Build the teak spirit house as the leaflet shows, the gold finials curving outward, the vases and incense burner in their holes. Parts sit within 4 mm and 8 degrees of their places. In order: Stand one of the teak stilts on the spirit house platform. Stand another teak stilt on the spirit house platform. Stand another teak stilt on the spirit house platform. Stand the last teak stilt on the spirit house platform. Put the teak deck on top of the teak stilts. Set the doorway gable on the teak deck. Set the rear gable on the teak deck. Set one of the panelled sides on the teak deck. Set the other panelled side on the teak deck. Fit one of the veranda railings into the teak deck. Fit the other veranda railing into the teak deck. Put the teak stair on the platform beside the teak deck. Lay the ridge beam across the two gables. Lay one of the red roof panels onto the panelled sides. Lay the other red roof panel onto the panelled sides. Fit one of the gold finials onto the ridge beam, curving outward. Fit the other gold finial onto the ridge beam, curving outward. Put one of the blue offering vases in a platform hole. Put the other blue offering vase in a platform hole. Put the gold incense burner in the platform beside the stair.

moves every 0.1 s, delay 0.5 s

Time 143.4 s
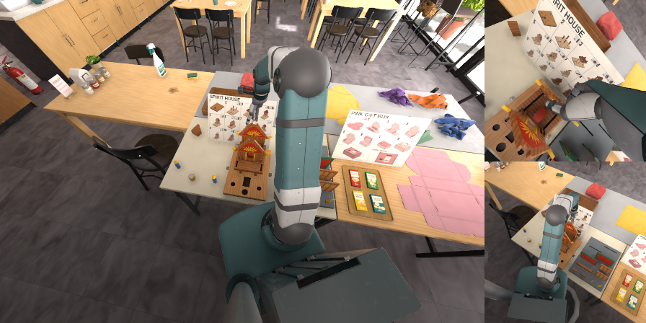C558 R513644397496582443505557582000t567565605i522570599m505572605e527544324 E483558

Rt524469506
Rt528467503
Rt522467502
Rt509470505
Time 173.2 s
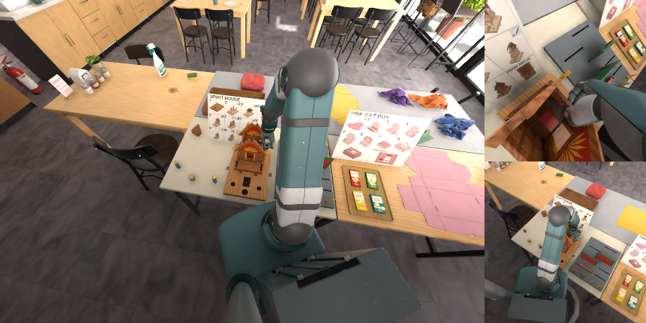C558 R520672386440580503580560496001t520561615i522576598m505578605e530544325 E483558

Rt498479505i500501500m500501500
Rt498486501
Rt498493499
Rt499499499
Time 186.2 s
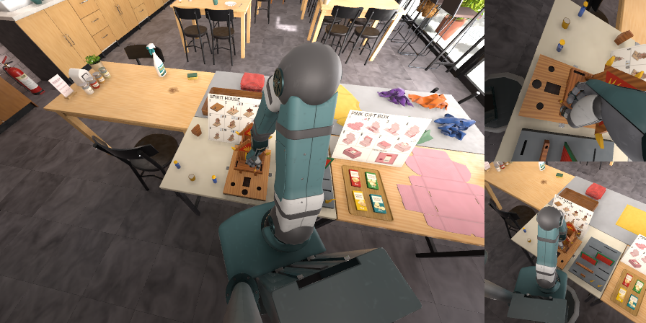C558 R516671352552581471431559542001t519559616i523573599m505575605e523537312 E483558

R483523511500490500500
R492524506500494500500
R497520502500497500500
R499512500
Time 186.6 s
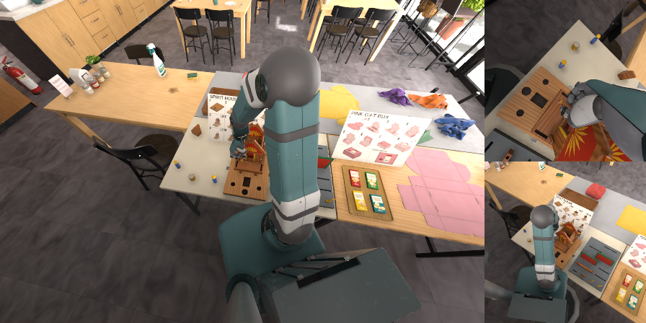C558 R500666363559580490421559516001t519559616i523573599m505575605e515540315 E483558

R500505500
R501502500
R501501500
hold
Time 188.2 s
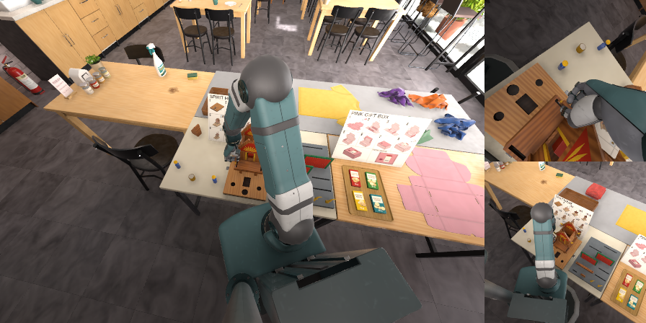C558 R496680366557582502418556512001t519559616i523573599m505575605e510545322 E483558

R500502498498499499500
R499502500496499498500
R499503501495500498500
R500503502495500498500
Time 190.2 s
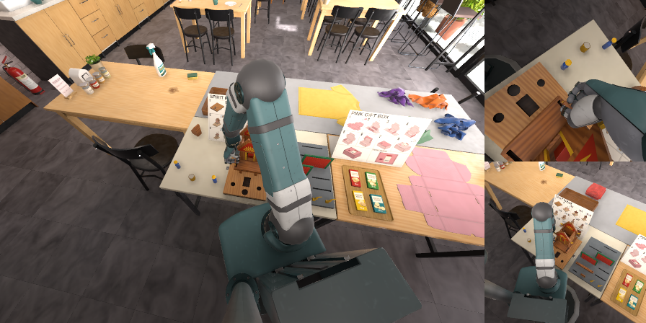C558 R495682366559580497420559507000t519559615i523574599m505575605e508548325 E483558

R469498495499492500500
R478499496500494500500
R488499498500497500500
R494499499
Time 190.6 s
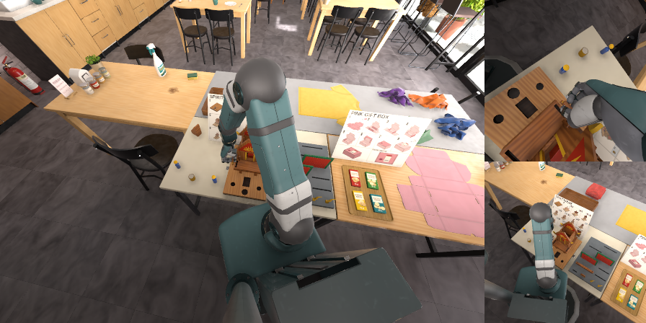C558 R488678365559581501419559502000t519559615i523574599m505575605e505547322 E483558

R497500499500499500500
hold
hold
hold
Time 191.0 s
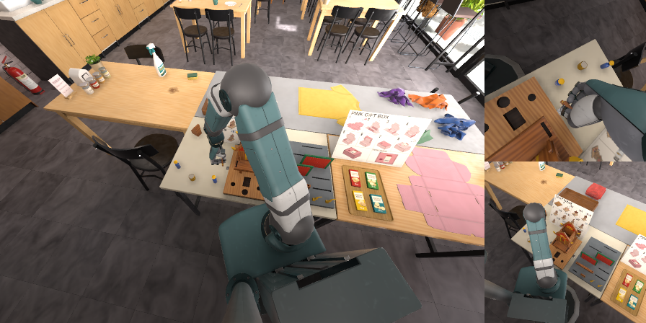C558 R477678363559580507420559493000t519559615i523574599m505575605e500549320 E483558

hold
hold
R500500501
hold
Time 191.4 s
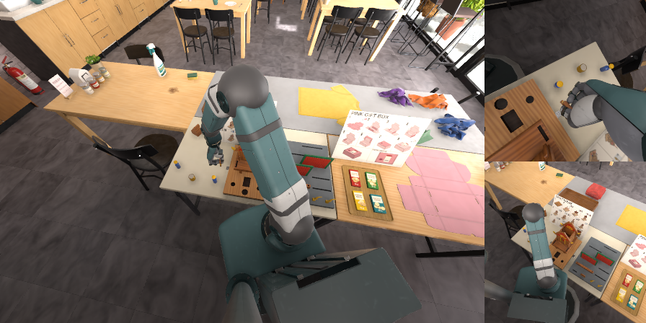C558 R475677363559580508420559492000t519559615i523574599m505575605e499549320 E483558

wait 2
R505499500500501500500
R510498501500503500500
R519496502500505500500
R527495503500507500500
R534497504500509500500
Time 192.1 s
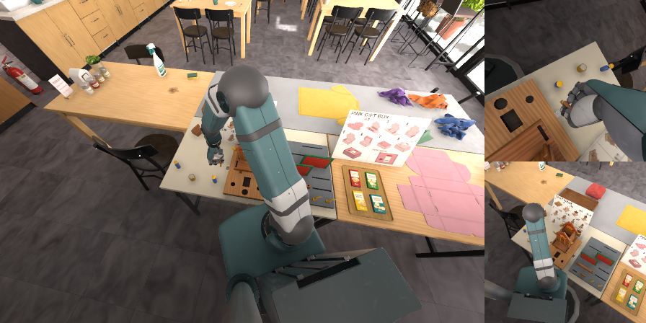C558 R475678363559580508420559492000t519559615i523574599m505575605e499549321 E483558

R535500504500509500500
R528506503500507500500
R518511502500505500500
R509513501
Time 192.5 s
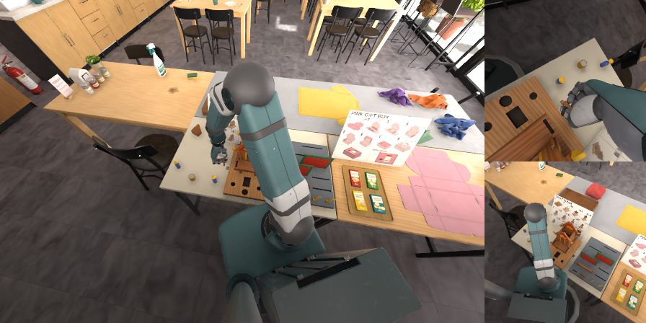C558 R483676364559580503420559498000t519559615i523574599m505575605e504547320 E483558

R503512501
R501508501
R500504500
hold
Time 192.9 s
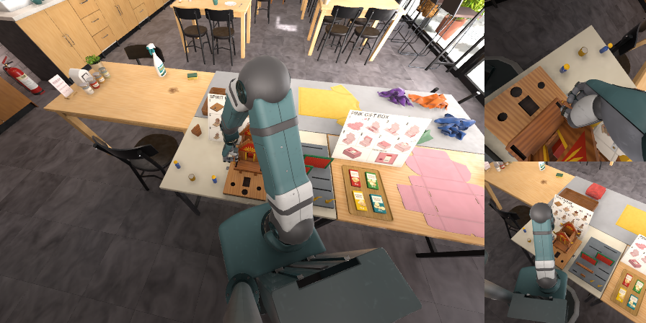C558 R495678365559580497420559507000t519559615i523574599m505575605e509546323 E483558

hold
R500500500
hold
hold
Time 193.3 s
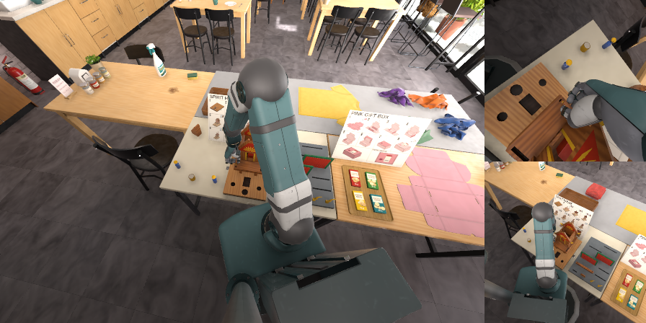C558 R496682365559580496420559508000t519559615i523574599m505575605e509548325 E483558

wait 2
R500502500
R499504500
R499505500
R500504499
R500502498
R499501498499500499500
R499501500497500498500
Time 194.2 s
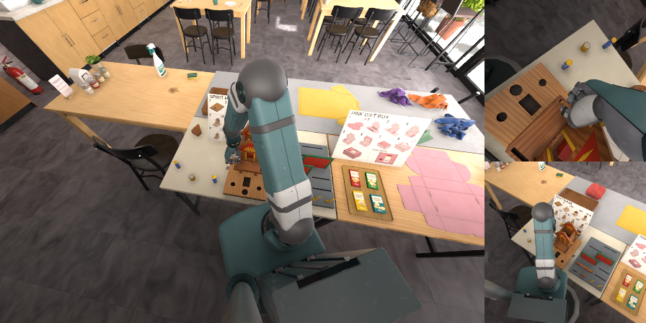C558 R496683365559580497420559507000t519559615i523574599m505575605e508549326 E483558

R499502501495500498500
R499502502495500498500
R499502502496500498500
R500501502497500499500
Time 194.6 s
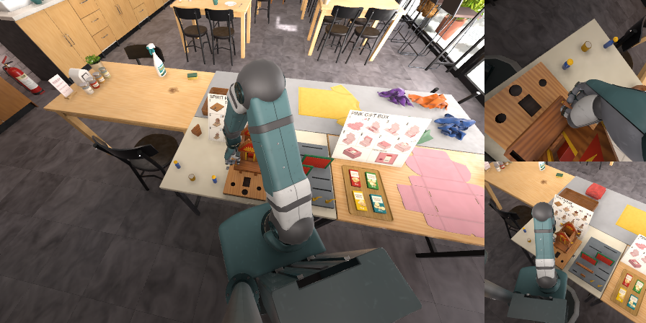C558 R496684365559580496420560507000t519559615i523574599m505575605e508550327 E483558

hold
R500500500
hold
hold
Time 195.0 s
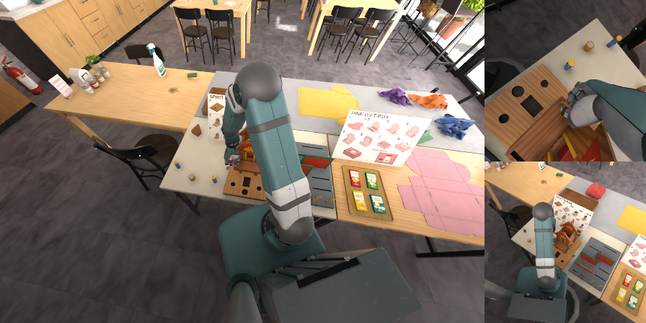C558 R495685365562578491422562503000t519559615i523574599m505575605e507552329 E483558

R500502500
R500503501
R500503501
R500503501499501500500
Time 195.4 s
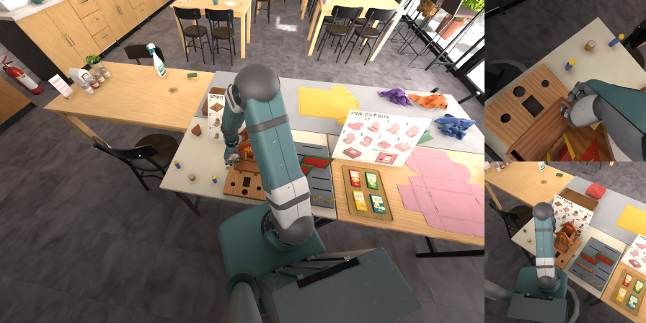C558 R495685365563577490422563502000t519559615i523574599m505575605e506553330 E483558

hold
R500501500500500500500
hold
hold
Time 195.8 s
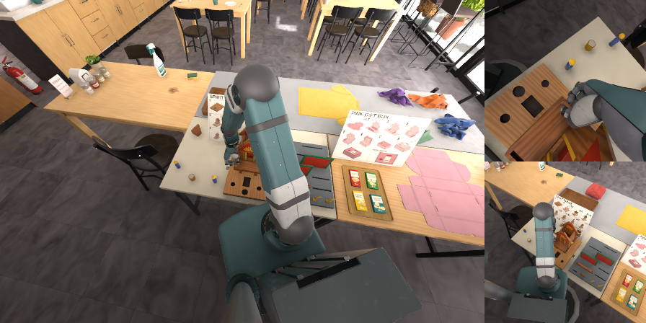C558 R495686365563577490422563502000t519559615i523574599m505575605e506554330 E483558

Rt497479508i500499500m500499500
Rt499479508
R500501500t500475509
Rt499479505i500501500m500501500
R500500500t497486502
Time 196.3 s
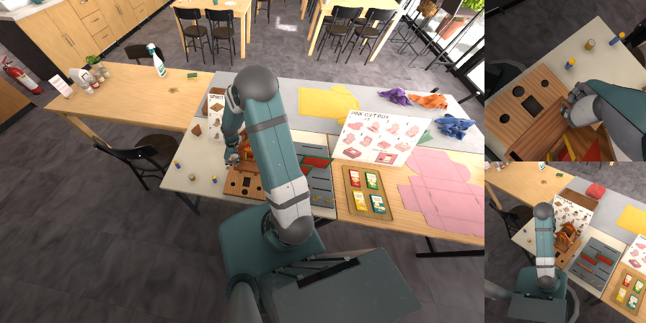C558 R495686366563577489423563502000t519559615i523573599m505575605e506554331 E483558

Rt497494500
hold
hold
hold
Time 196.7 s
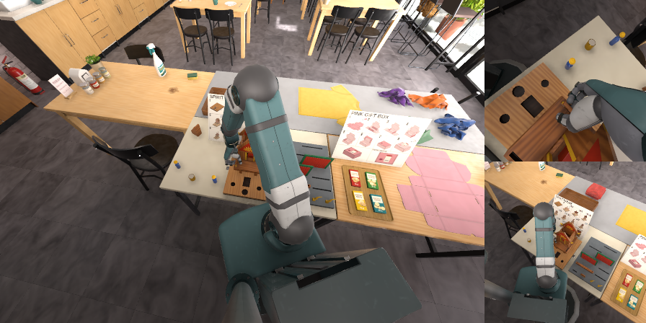C558 R495687366563577489423563502021t518538624i522572599m505574605e506554331 E483558

R498496500
R497491500
R499482500
R502474499500501500500
R509468496500504500500
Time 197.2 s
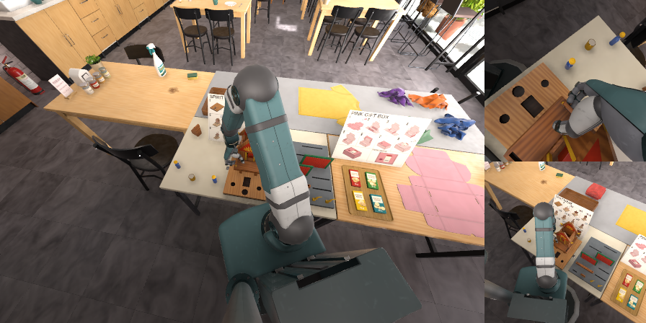C558 R495687366563577489423563502031t516529624i523573599m505575605e506554331 E483558

R517467492501507500500
R529474486501511500500
R539484481501515500500
R545495479501518500500
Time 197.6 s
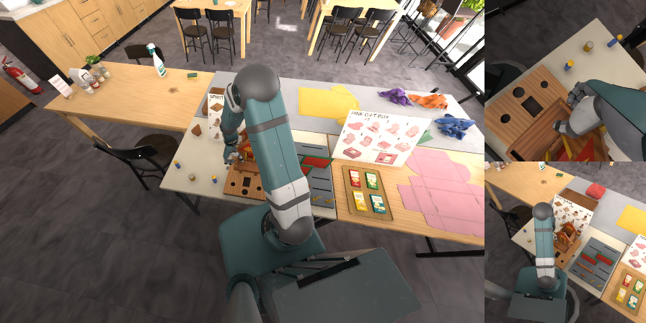C558 R495681366563577489423563503031t515529624i523573599m505575605e508550326 E483558

R547504478502520500500
R547509477502522500500
R547512476501523500500
R547514477501524500500
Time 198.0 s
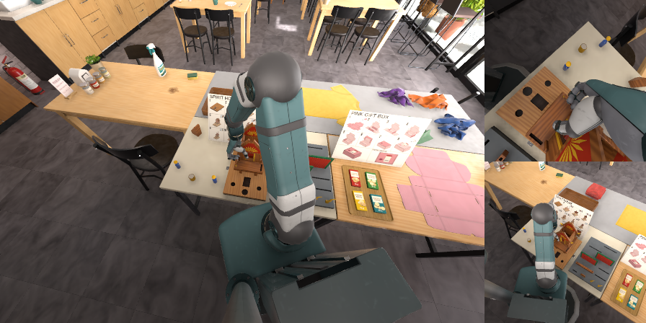C557 R505669361560578482423563514031t515529624i523573599m505575605e517540317 E483558

R547515477502525500500
R547514477502526500500
R547514477502528500500
R546515477502529500500
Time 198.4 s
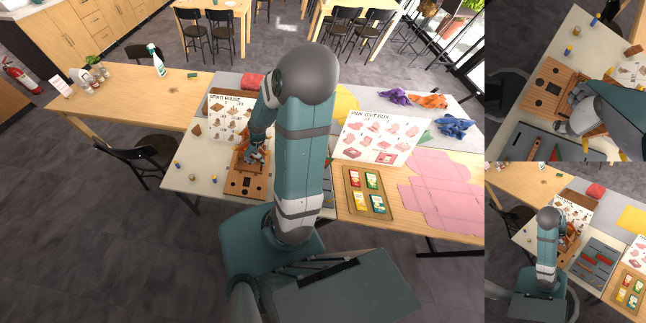C558 R528671349551579464434562542031t515529624i522573599m505575605e528537313 E483558

R546516477502528499500
R546518478502528499500
R544521479502528499500
R539524482502524499500
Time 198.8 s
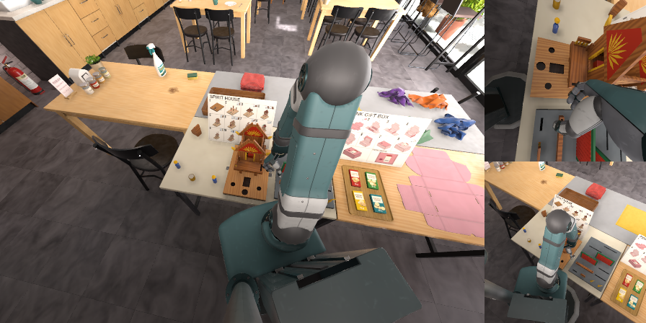C558 R545677340536580451452561564031t515529624i522573599m505575605e540537313 E483558

R533526485502519499500
R522523490502513499500
R512519495501507499500
R506512498
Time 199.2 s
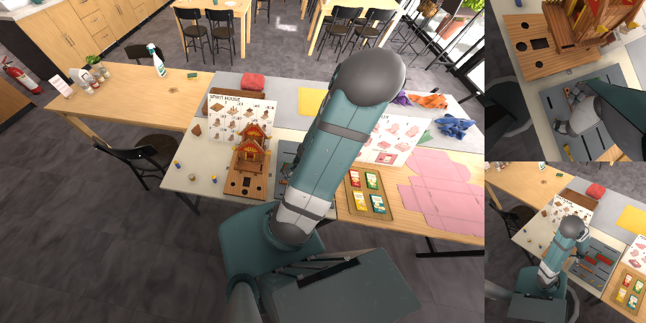C558 R564684330513581442485559579031t515529624i522573599m505575605e556541315 E483558

R503506499
R501503499500500500500
hold
hold
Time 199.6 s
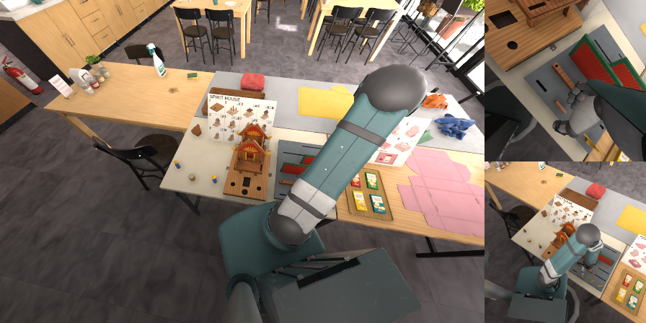C558 R576695324498582443507557582031t515529624i522573599m505575605e568549318 E483558

hold
hold
R500504501
R499508501
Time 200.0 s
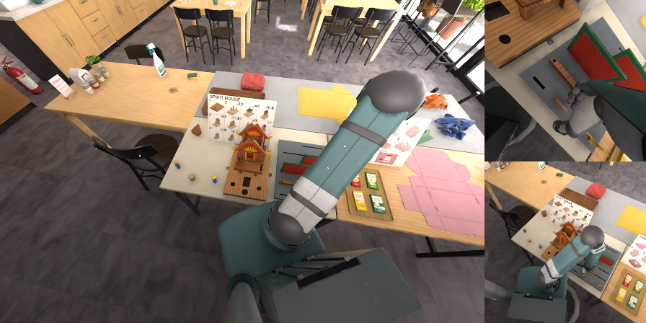C558 R577697324498582442508557581031t515529624i522573599m505575605e570550319 E483558

R499514501501501500500
R500518501
R500518500500500500500
R500515499
R500511498
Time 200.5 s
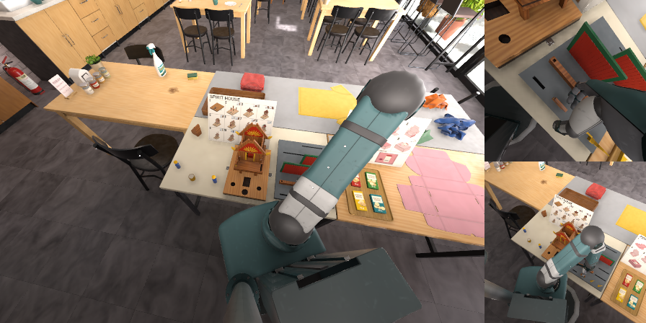C558 R577698324498582443508557581031t515529624i522573599m505575605e571552320 E483558

R499506498
R499503498
R500502500500501500500
hold
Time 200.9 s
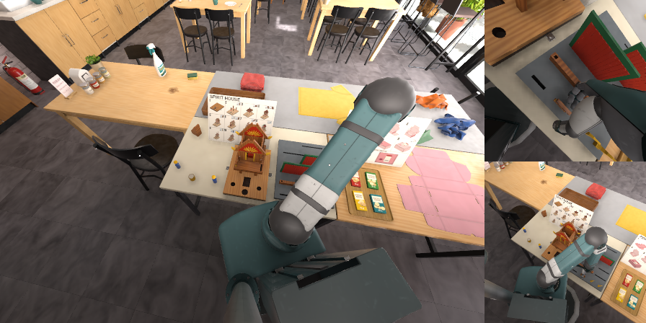C558 R576706324497582443508557582031t515529624i522573599m505575605e575558325 E483558

hold
Rt500506500
Rt502520496
Rt503523493
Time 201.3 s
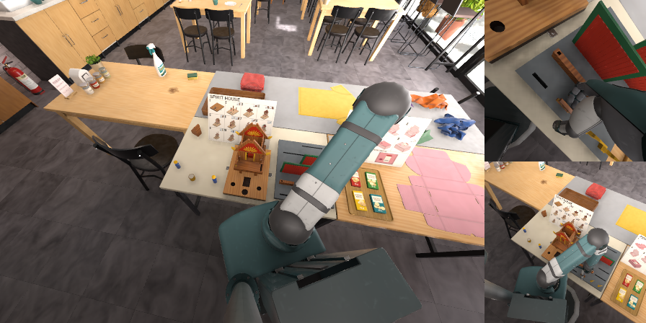C558 R576708323497582443509557582030t515529624i522573599m505575605e576560326 E483558

Rt504524491
Rt503519491
hold
Rt501509495
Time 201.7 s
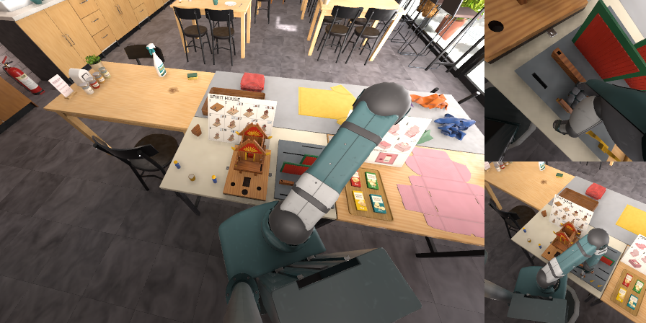C558 R576708324497582443509557582020t516540623i522573599m505575605e576560326 E483558

Rt502513492
Rt503517489
Rt503519486
Rt503520484
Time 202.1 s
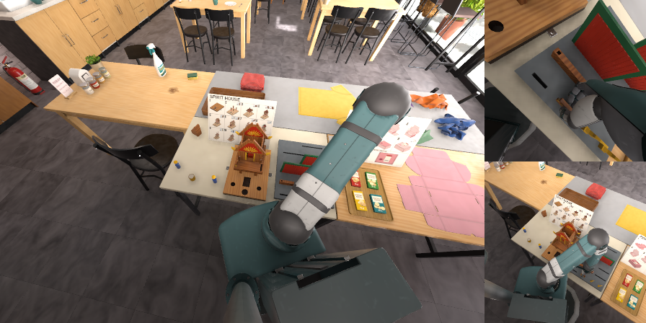C558 R576708324497582443509557582002t519557616i522573599m505575605e576560326 E483558

Rt503520483
R501500501
R501496501
R500492501
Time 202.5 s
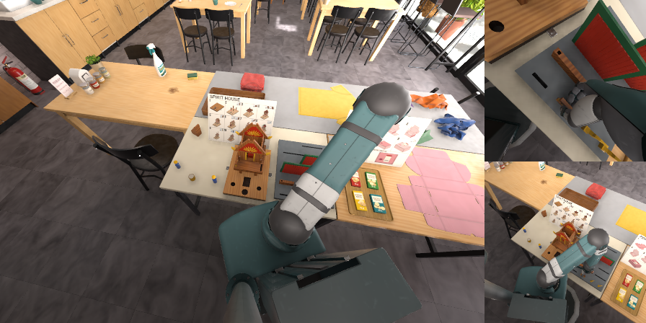C557 R576708324497582443509557582001t520560615i523575599m505577605e576560326 E483558

R500486501
R500483501t501503498
R500485500
R500487500t501503499
R500491500t501506497
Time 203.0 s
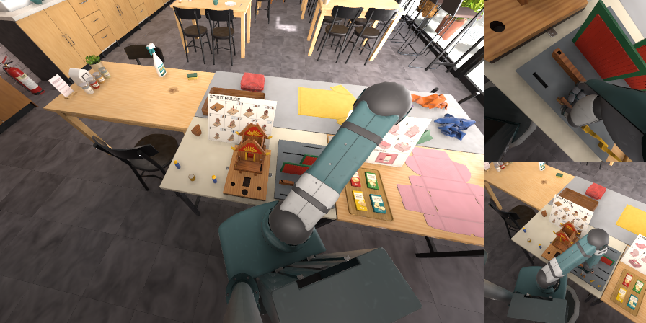C558 R576707323497582443509557582002t519561614i522576599m505578605e575559325 E483558

R500496500t501509495
R500498500t501511493
hold
hold
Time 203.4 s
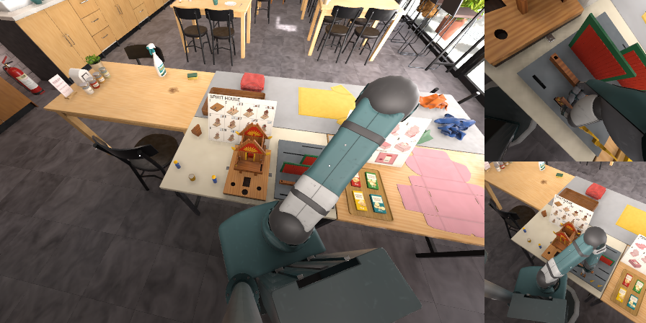C558 R576700323497582443509557582002t520559616i522575599m505577605e571552320 E483558

Rt500505494
Rt500507492
Rt500508490
Rt501512489
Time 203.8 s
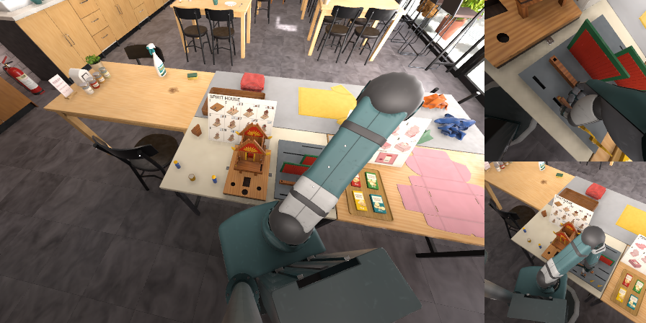C558 R576698323497582443509557582001t520560616i522575599m505577605e570551320 E483558

R496498503500503500500t501515488
R492496508501507500500t501515491
R484492514502514500500
R477488520503520500500
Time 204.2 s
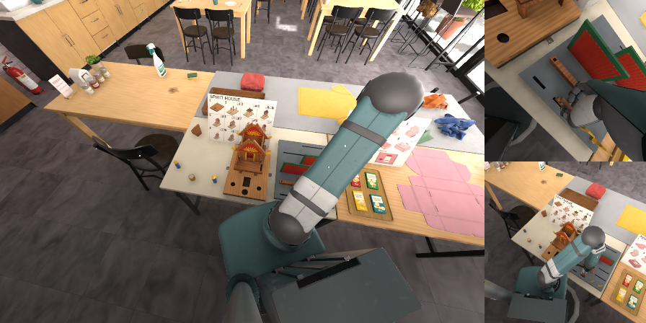C558 R576698323497582443509557582002t520558614i522575598m505577605e571551320 E483558

R471485526503526501500
R466483530504530502500
R463482530504531502500
R462481529504531503500
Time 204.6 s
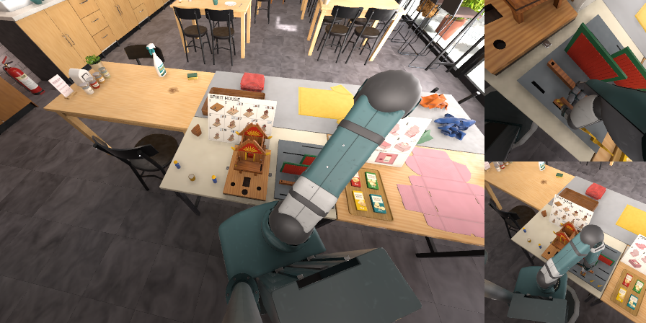C558 R571696328488583446522555580002t519560614i522576599m505578605e567550320 E483558

R461480528504531504500
R460480527504531504500
R458480524504531505500
R456480521504530506500
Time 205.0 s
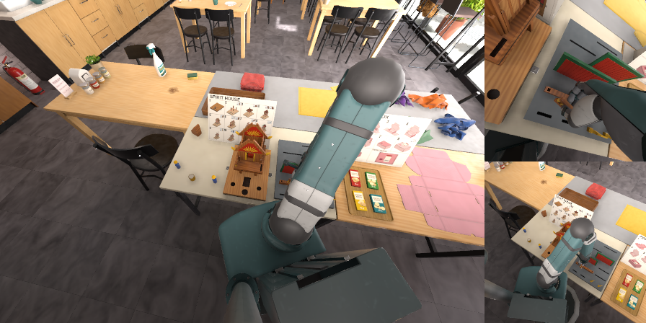C558 R557689339468585458550553569002t519560614i522576599m505578605e554544320 E483558

R456482518504529506500
R459486514503526506500
R467495511502521506500
R476504508501516504500
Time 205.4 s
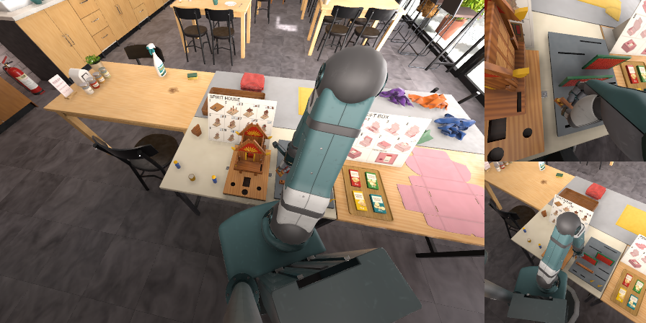C558 R540681351449584483573553543002t519560614i522576599m505578605e541538315 E483558

R486512505501510503500
R494515501
R498511500
R499505500
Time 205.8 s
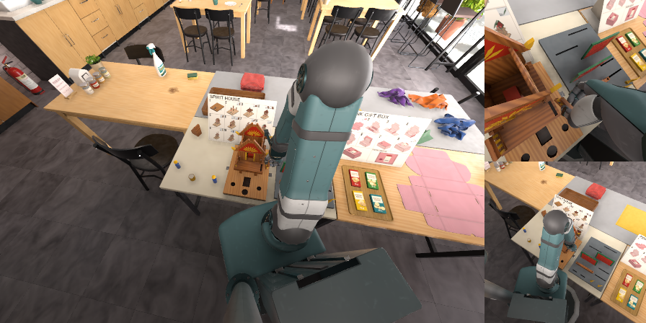C557 R523675359440580509580558516002t519560614i522576599m505578605e532536311 E483558

R500502500
hold
hold
hold
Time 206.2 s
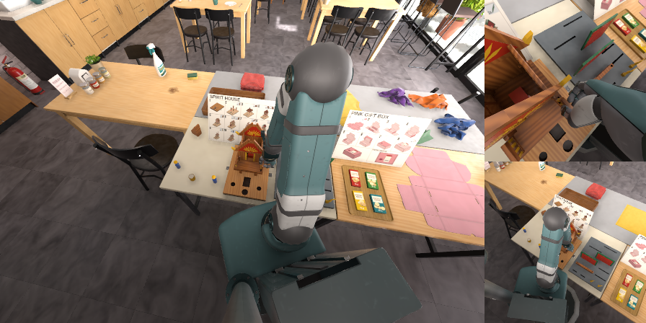C558 R519680360439578515579560509002t519560614i522576599m505578605e530539317 E483558

R500500500
hold
hold
R502498500500503500500
R503497499499506501500
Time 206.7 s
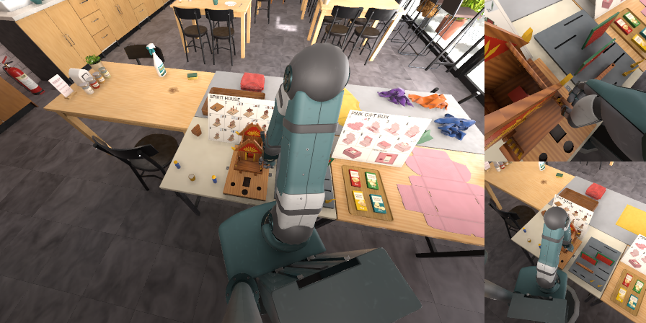C558 R519680360439578515579560510002t519560614i522576599m505578605e530539318 E483558

R504498499498508501500
R505499499498509501500
R504499499499508501500
R503500499
R501500499500502500500
hold
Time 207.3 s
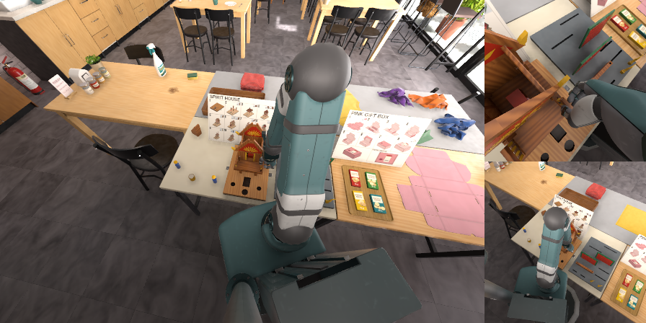C558 R520680360439577518579561503002t519560614i522576599m505578605e530539317 E483558

R501500500
R501500500
hold
hold
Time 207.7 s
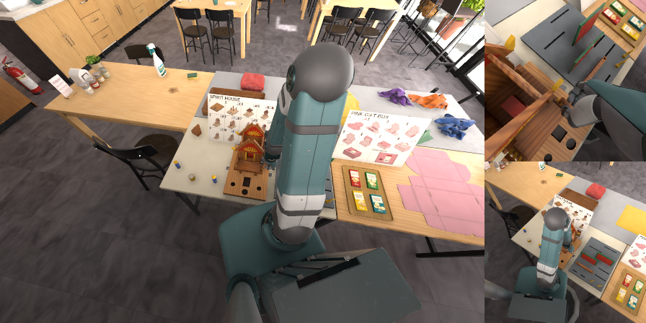C558 R522679360440577522578562496002t519560614i522576599m505578605e531538316 E483558

hold
R499502501500497500500
R498504503501495499500
R498504502501496499500
R499503501
R500503500
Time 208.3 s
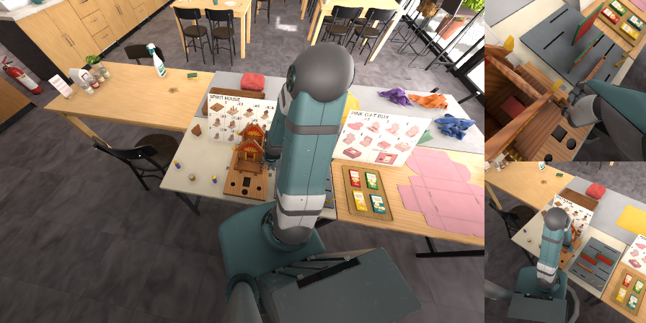C558 R522679360440577522578562496002t519560614i522576599m505578605e531538316 E483558

R501503500
R501503500
R500502500
R500501500501499500500
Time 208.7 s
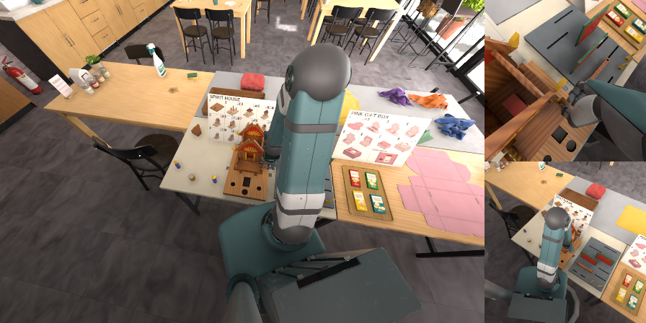C558 R521681360440577520579561500002t519560614i522576599m505578605e530540318 E483558

R500501500
R500501500500500500500
R500500500
hold
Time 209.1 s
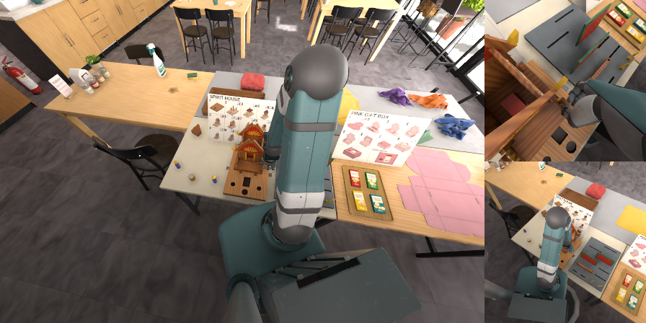C558 R521682360440577520579561500002t519560614i522576599m505578605e530540320 E483558

hold
R498500499500498500500
R497501499500496499500
R497501498500496499500
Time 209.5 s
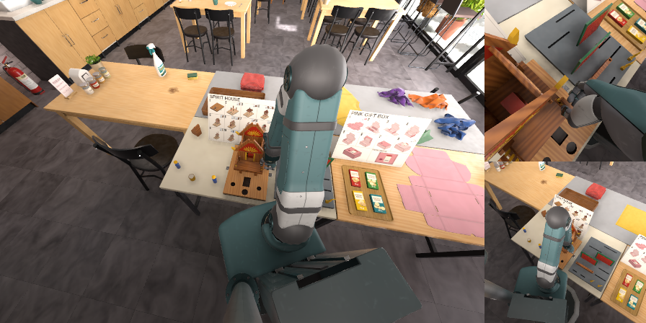C558 R521683360440577520579561501002t519560614i522576599m505578605e530541320 E483558

R497500498500496500500
R497500499499498500500
R498500500497499500500
R499500501495499500500
R499500502494500500500
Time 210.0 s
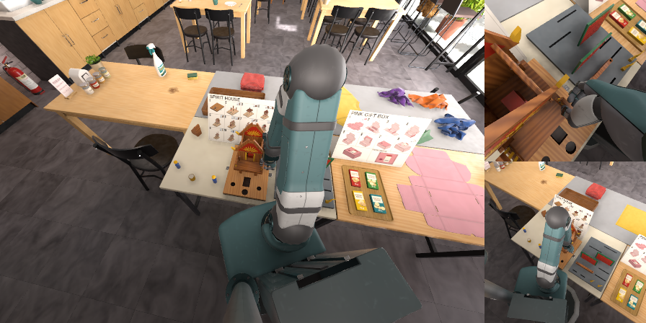C558 R520683360439578518579561504002t519560614i522576599m505578605e530541320 E483558

R499501502494500500500
R499501503495500500500
R500501503495500500500
R500501503494500500500
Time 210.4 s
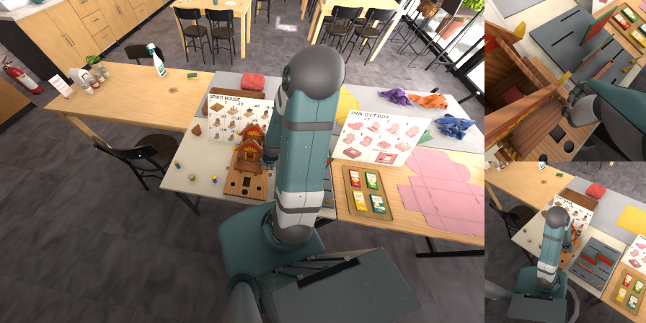C558 R520683360439578514579561505002t519560614i522576598m505578605e530541320 E483558

R500501503495500500500
R500502502495499500500
R500502502
R500501501499500500500
